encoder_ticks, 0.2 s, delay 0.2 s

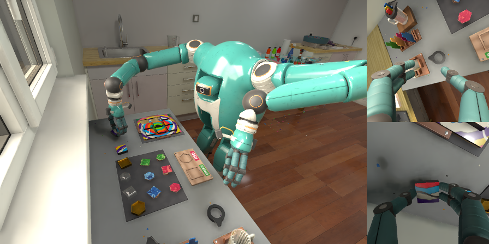R joints 79 44 -63 81 75 -85 -54, 556 -151 49, 7 2 -100, -27 96 0, 42, tips 0 -30 145, 12 29 146, -12 29 146. L joints 61 113 -58 140 -112 63 -72, 379 408 165, 42 19 -89, -56 -72 -42, 52, tips 0 35 145, 12 -34 146, -12 -34 146. Torso joints 466. Base. Camera 726 634 598, -49 -68 -54, -83 56 6
2944,2551,1329,2968,2900,1081,1432,42,0,-30,145,12,29,146,-12,29,146,2744,3336,1393,3638,778,2760,1224,52,0,35,145,12,-34,146,-12,-34,146,466,0,0,2048

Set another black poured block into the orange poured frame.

2840,2692,1381,3312,2739,1119,1905,27,0,-21,143,12,21,145,-12,20,144,2744,3335,1393,3638,778,2760,1224,52,0,36,145,12,-33,146,-12,-34,146,466,0,0,2048
